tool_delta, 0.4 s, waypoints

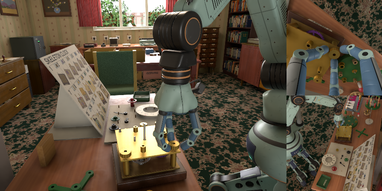R 67 266 417, 0 100 -1, 17 -1 -98, 30, tips 0 -23 146, 20 12 147, -20 11 147. Base. Camera 360, -1 33 94, 100 2 0

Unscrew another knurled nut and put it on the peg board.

R500500500501500605500t500500500i500500500m500500500
